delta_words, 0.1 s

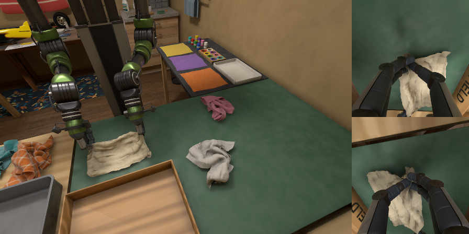R -388 542 401, -1 100 1, -27 -1 96, 0, tips 0 -7 144, 12 3 146, -12 3 146. L -178 541 465, -1 100 1, 28 1 -96, 0, tips 0 3 145, 12 0 146, -12 -7 148. Base. Camera 600, -3 70 72, 100 4 0

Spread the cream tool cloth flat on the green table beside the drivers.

R up 4 near 1 tipnear 1t500526485i500479488m500480489 L up 4 tipnear 1t500475484i500519489m500526486 B500500500
